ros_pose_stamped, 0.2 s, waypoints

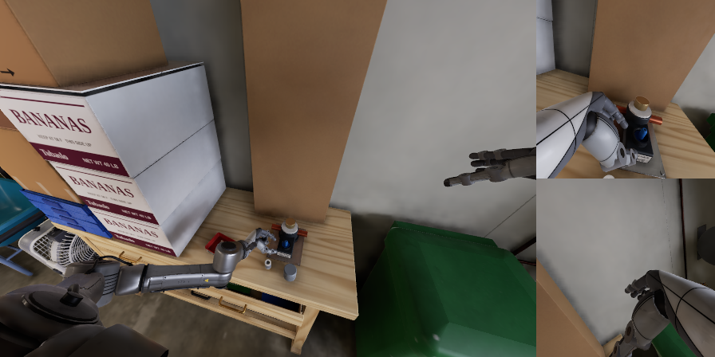R 571 -253 563, 53 60 -60, 77 -64 4, 104, tips 9 -10 133, 25 112 135, 7 113 135, -11 113 131. L 560 152 89, 29 -71 -64, -92 -40 3, 25, tips 14 -22 134, 17 -79 136, 6 -47 80, -11 -44 71. Camera 137 28 788, 74 26 -62, 33 -94 0
right_pose: {position: {x: 0.5714, y: -0.2529, z: 0.5634}, orientation: {x: -0.807, y: -0.388, z: -0.410, w: 0.174}}
right_gripper: {position: 0.1037}
right_thumb: {thumb_x: 0.0088, thumb_y: -0.0099, thumb_z: 0.1331}
right_index: {index_x: 0.0249, index_y: 0.1122, index_z: 0.1349}
right_middle: {middle_x: 0.0065, middle_y: 0.1127, middle_z: 0.1353}
right_ring: {ring_x: -0.0114, ring_y: 0.1131, ring_z: 0.1314}
left_pose: {position: {x: 0.5603, y: 0.1524, z: 0.0892}, orientation: {x: 0.760, y: -0.490, z: 0.350, w: 0.244}}
left_gripper: {position: 0.0247}
left_thumb: {thumb_x: 0.0140, thumb_y: -0.0224, thumb_z: 0.1337}
left_index: {index_x: 0.0166, index_y: -0.0794, index_z: 0.1355}
left_middle: {middle_x: 0.0064, middle_y: -0.0471, middle_z: 0.0803}
left_ring: {ring_x: -0.0108, ring_y: -0.0436, ring_z: 0.0712}

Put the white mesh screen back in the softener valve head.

right_pose: {position: {x: 0.5704, y: -0.2526, z: 0.5639}, orientation: {x: -0.807, y: -0.388, z: -0.410, w: 0.173}}
left_pose: {position: {x: 0.5188, y: 0.1840, z: 0.0646}, orientation: {x: 0.767, y: -0.480, z: 0.359, w: 0.232}}
left_gripper: {position: 0.0249}
left_thumb: {thumb_x: 0.0137, thumb_y: -0.0221, thumb_z: 0.1337}
left_index: {index_x: 0.0164, index_y: -0.0792, index_z: 0.1355}
left_middle: {middle_x: 0.0062, middle_y: -0.0471, middle_z: 0.0805}
left_ring: {ring_x: -0.0108, ring_y: -0.0438, ring_z: 0.0709}
